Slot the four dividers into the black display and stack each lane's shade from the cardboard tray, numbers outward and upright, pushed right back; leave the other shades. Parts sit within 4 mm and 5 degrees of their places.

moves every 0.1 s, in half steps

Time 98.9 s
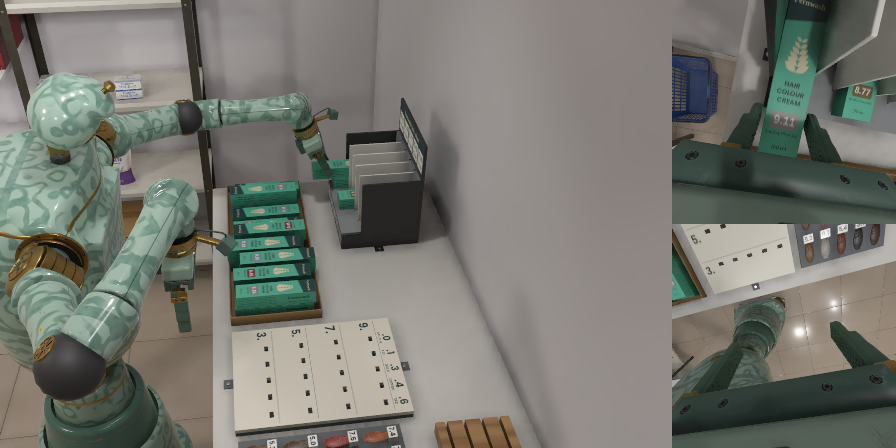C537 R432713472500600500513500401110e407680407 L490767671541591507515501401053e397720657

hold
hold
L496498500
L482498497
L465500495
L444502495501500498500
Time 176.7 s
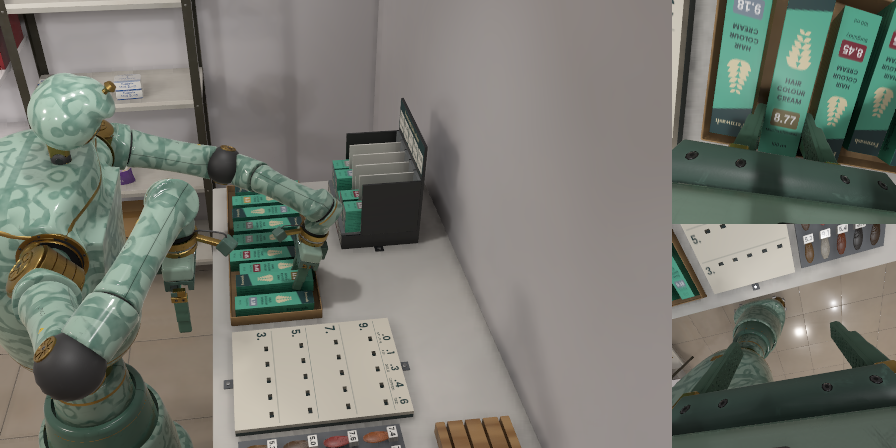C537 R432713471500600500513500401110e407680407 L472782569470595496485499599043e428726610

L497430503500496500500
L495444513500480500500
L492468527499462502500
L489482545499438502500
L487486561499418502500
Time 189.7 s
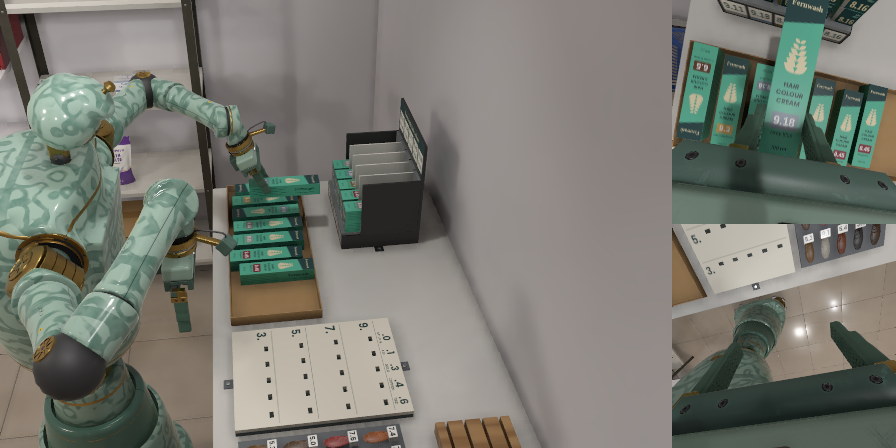C537 R432713472500600500513500401110e407681407 L451756636542591507514501401043e368706671

L519480595
L537486570
L561494543
L573498522501498498500
L565498510
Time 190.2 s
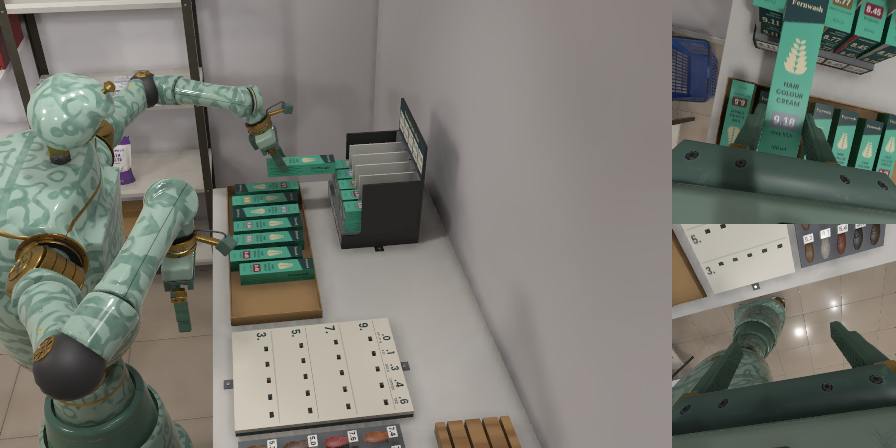C537 R432713472500600500513500401110e407680407 L463754654541591507515501401043e372706670

L542498503
L520498499
hold
hold
hold
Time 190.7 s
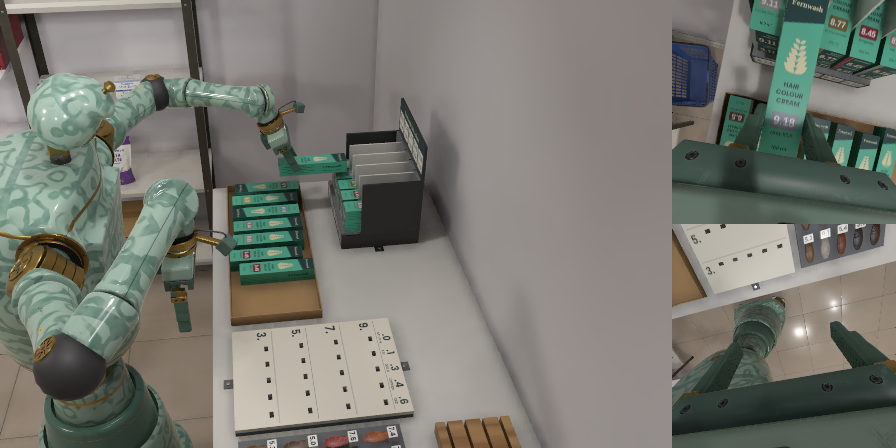C537 R432713472500600500513500401110e407680407 L469754655542591508515501401043e377707669

hold
hold
L509496499500502500500
L519496501500504500500
L531496503e527496491
L543498506
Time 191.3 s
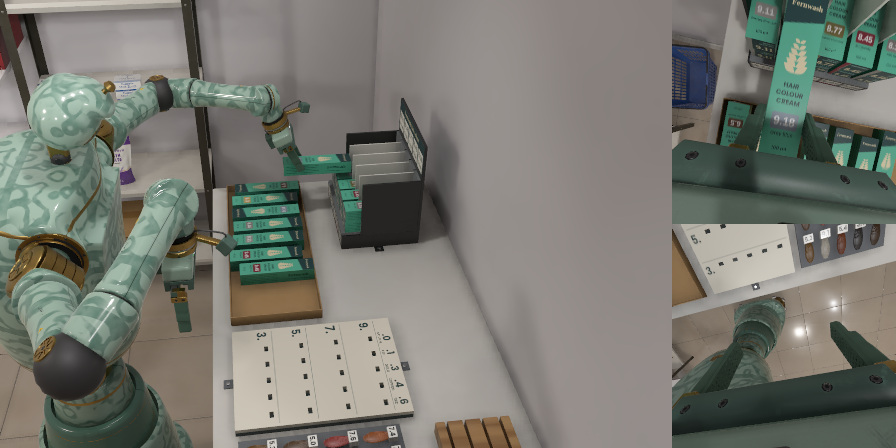C537 R432713472500600500513500401110e407680407 L473753655541591507514501401043e380707667

L557496507
L568498507
L570504508
L559510508
L540516507
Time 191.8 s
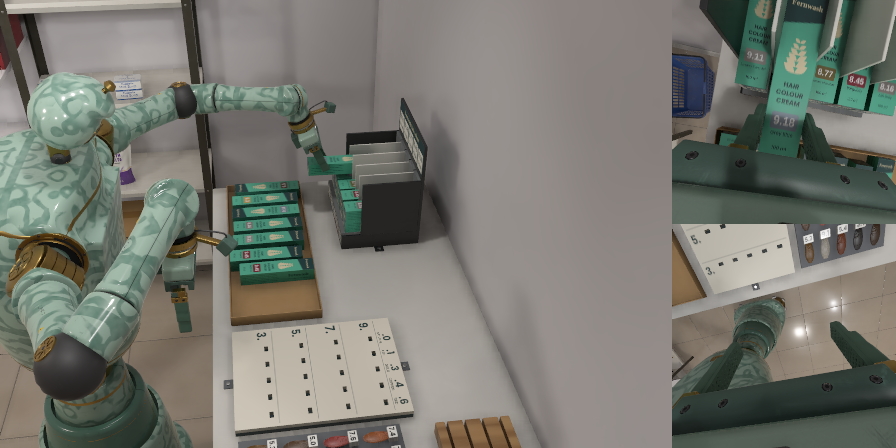C537 R432713472500600500513500401110e407680407 L490755657541591507514501401043e396709660

L520518504
L506510502
L500502500
hold
hold
L498500499500500500510
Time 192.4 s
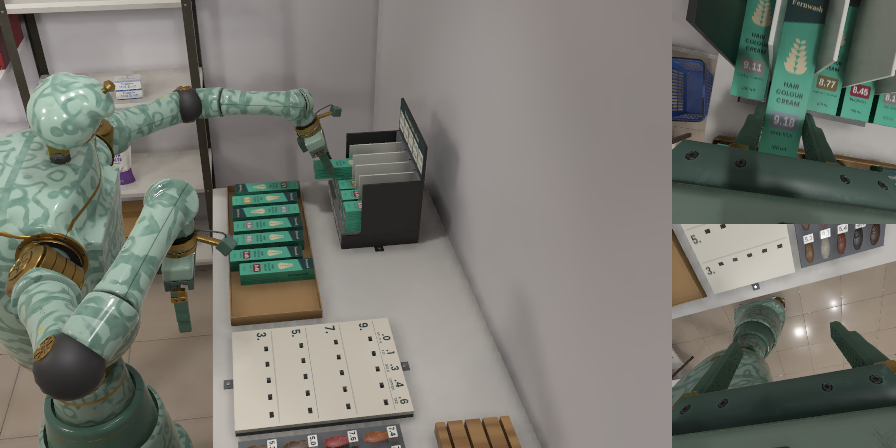C537 R432713472500600500513500401110e407680407 L493758658541591507514501401043e398710658

hold
hold
hold
L498498499
L484498498
L465500495
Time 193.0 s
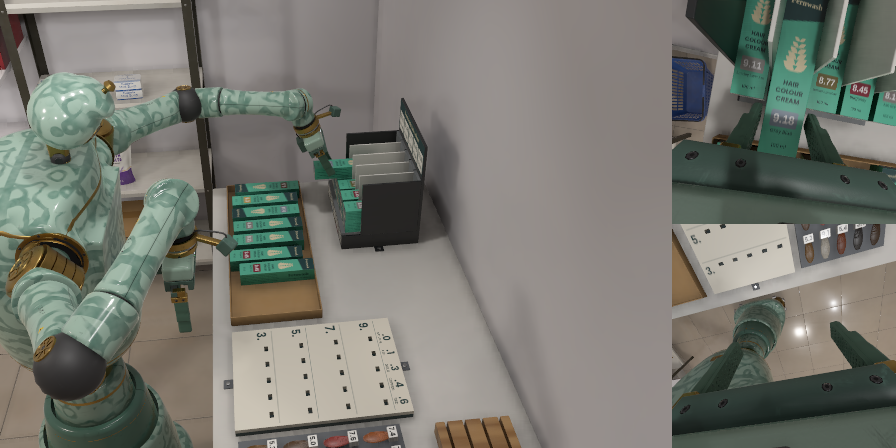C537 R432713471500600500513500401110e407680407 L491758658541591507514502401053e397710659

L444502495501500498500
L430504492500498496500
L433508491501498492500
L448510486501500487500
L473508475499500491500
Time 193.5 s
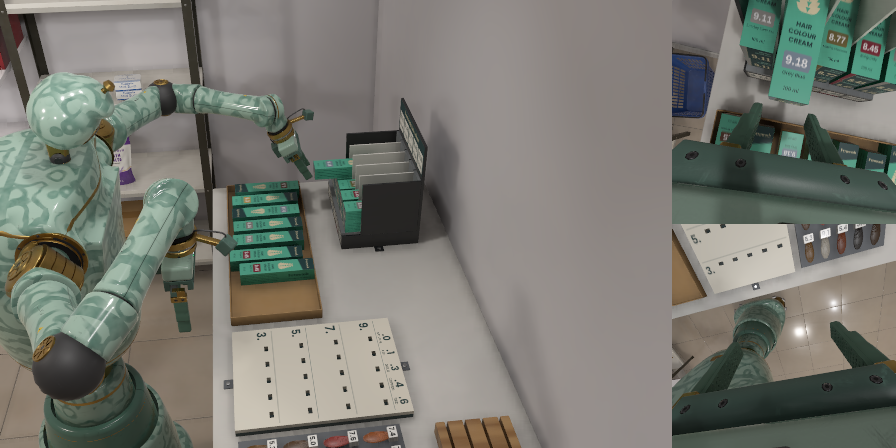C537 R431713472500600500513500401110e407680407 L477759655546588509515502401053e380710667

L497504464500500496500
L522502472
L540500486
L554498500e550500481
L560498506
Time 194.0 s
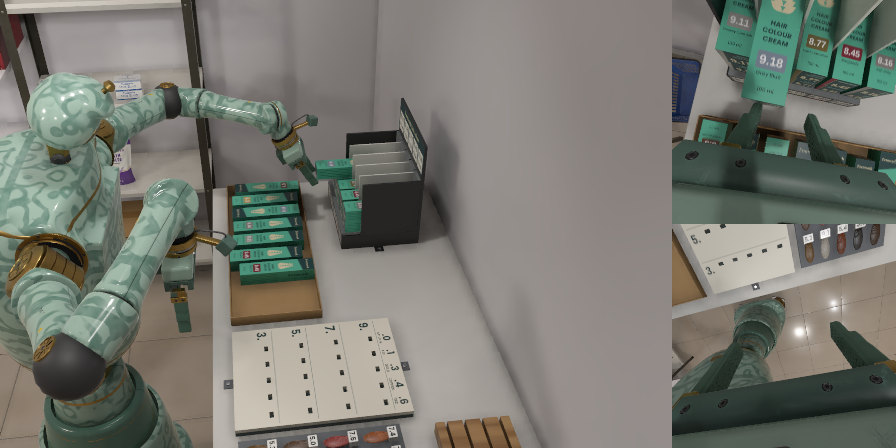C537 R432713472500600500513500401110e407680407 L482760650549587508515501401053e387711665

L557496507
L551496507
L538498506
L526498504
L513498501
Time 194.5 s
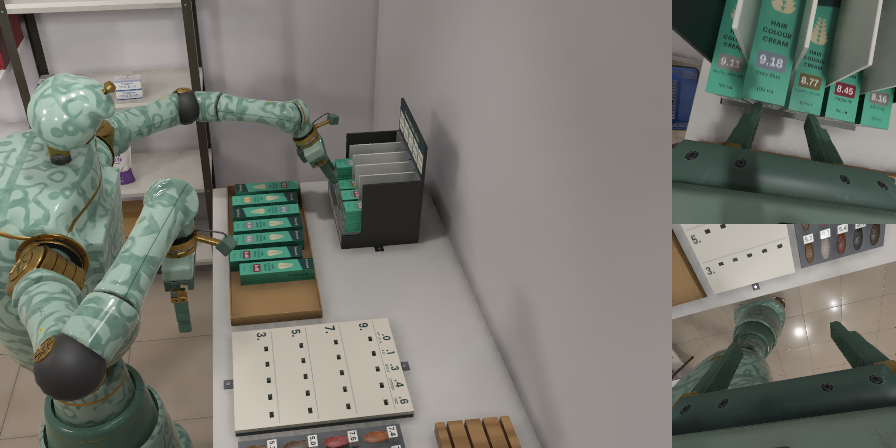C537 R432713472500600500513500401110e407681407 L495760651548587508515501401053e397712659

hold
hold
hold
L488494498
L468490494
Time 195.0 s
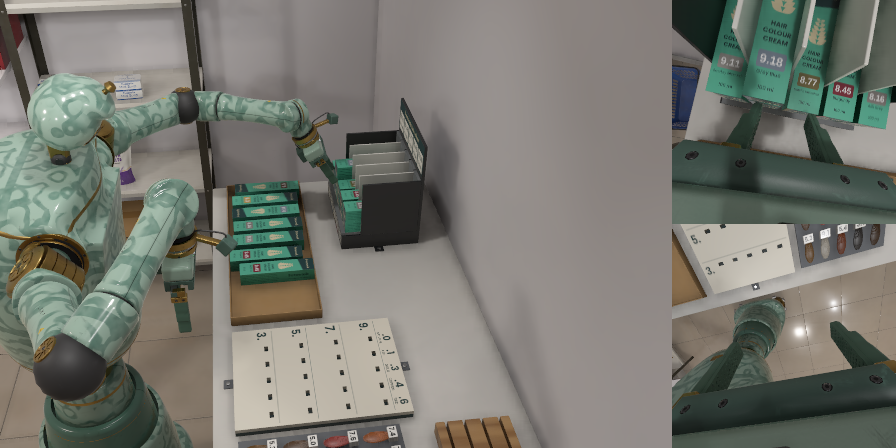C537 R432713471500600500513500401110e407681407 L493759651549587509515501401053e397712659

L444492485
L426496469499500502500
L418510446499500504500
L411526426498500506500
L405532418498500506500
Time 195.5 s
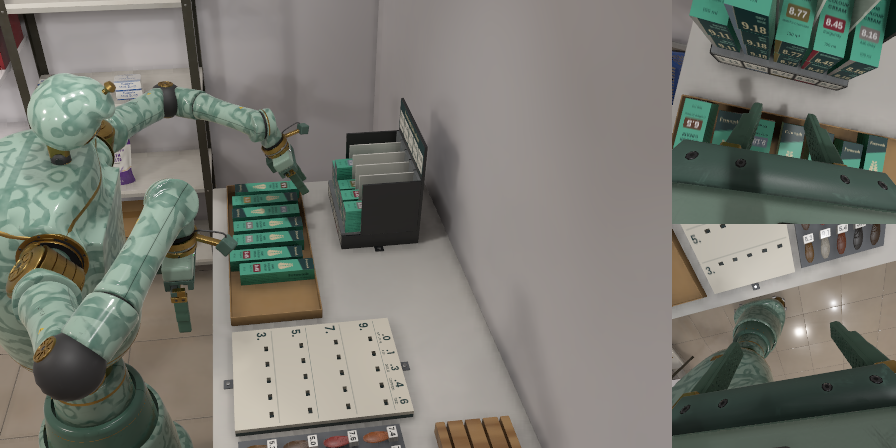C537 R432713471500600500513500401110e407681407 L475761639548587508515501401053e384711666

L399536413499500508500
L400534414497500507500
L402534415498502506500
L415530426498502506500
L432524439498500506500
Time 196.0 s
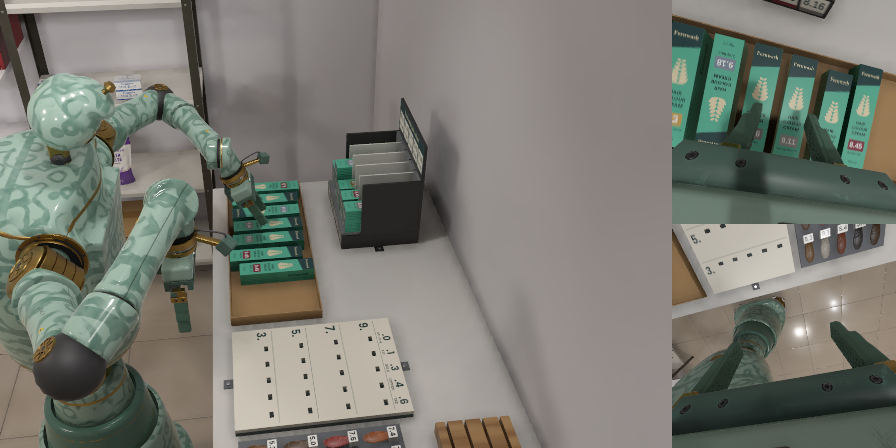C537 R432713471500600500513500401110e407681407 L447770615544589506515500401053e378714667

L451518455e510504495
L469512471499500504500
L484504487
hold
hold
hold
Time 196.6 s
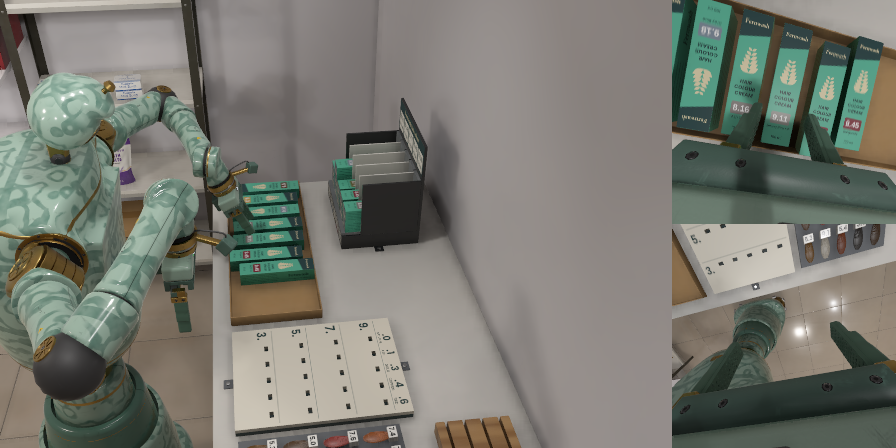C537 R432713472500600500513500401110e407680407 L442772610543590506515499401053e380714667

L498516499502500501497
L496530499
L496534500
L497532501
L498532499
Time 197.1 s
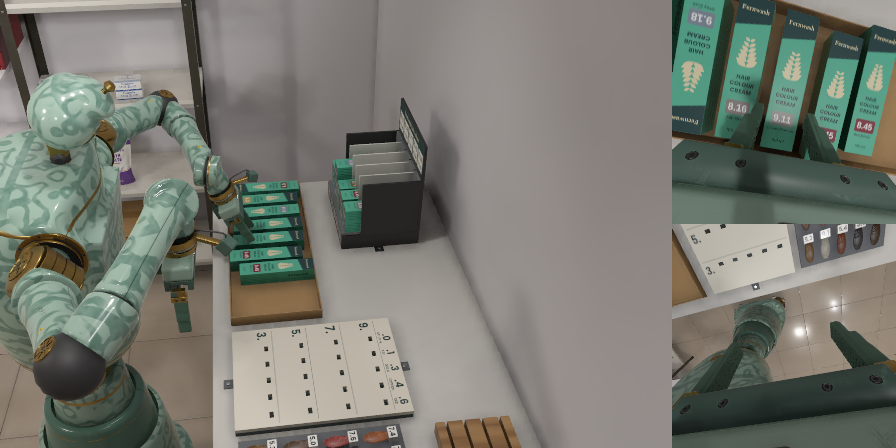C537 R432713472500600500513500401110e407680407 L441779610542590507515500401050e380718666

L498532499
L498530499
L498524499
L498514499
L500504500501500498460
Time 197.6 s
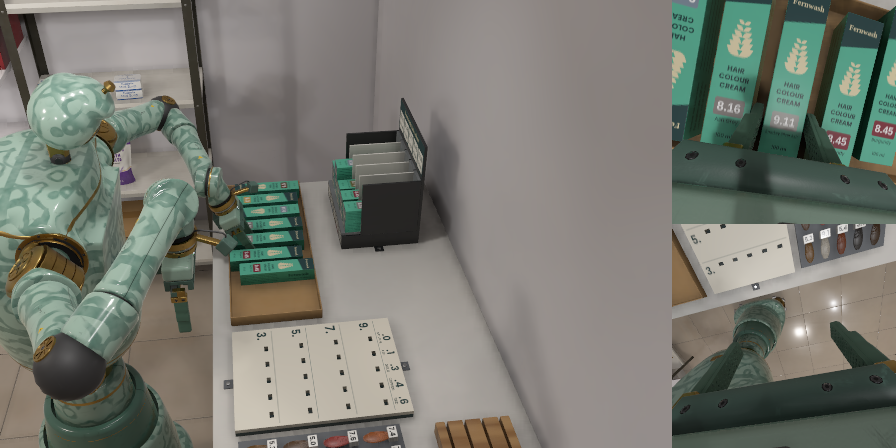C537 R432713472500600500513500401110e407680407 L441786610542590507515500401050e380721665

L500500500500500500460
L500500500500500500460
L500502500500500500490
L500500500500500500490
L500500500500500500490
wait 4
L500482500
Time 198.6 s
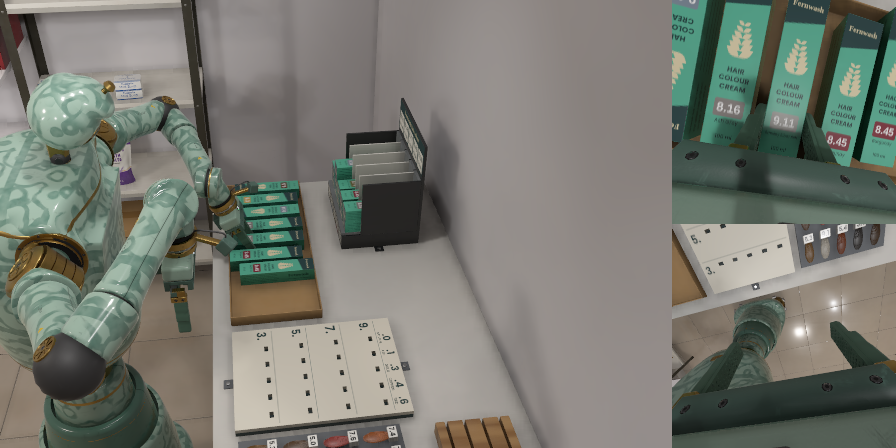C537 R432713472500600500513500401110e407680407 L441786610542590507515501401043e380721665

L499462502
L500442504
L500432511
L506438534
L510452562
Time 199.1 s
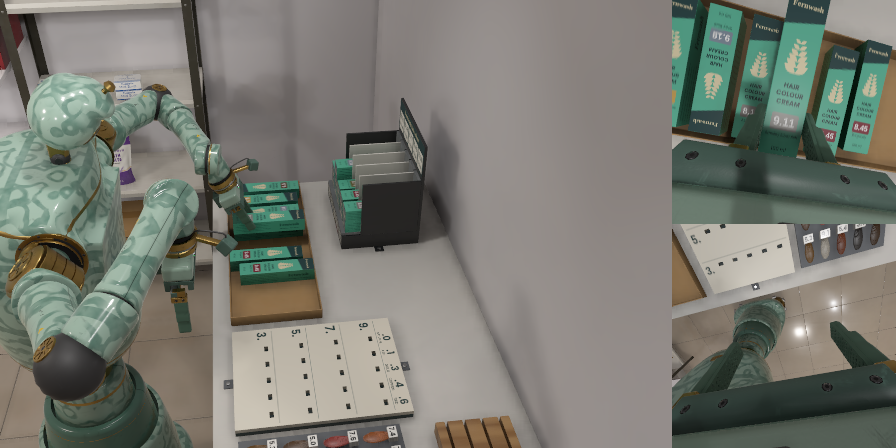C537 R432713471500600500513500401110e407680407 L442771615542590507515501401043e377714668

L514458591
L517458612
L519454621
L519454623
L519456617
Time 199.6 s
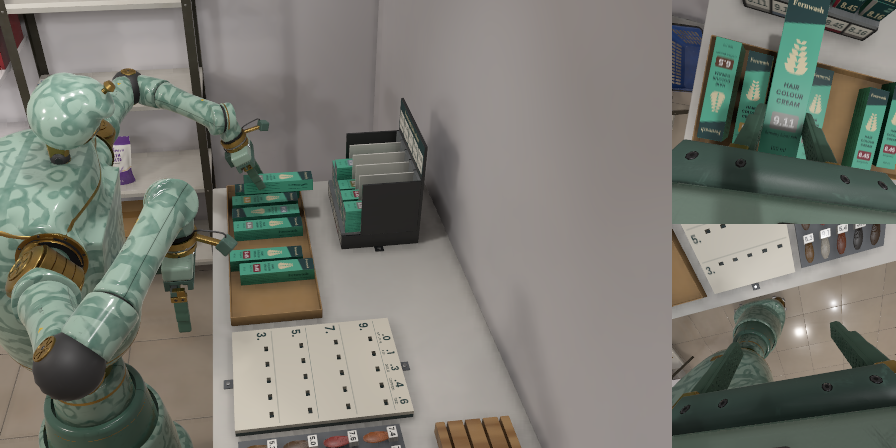C537 R432713472500600500513500401110e407680407 L446760647542591507515501401043e359705671

L521458611
L531468591
L546476569
L564488540
L574496520e569510493
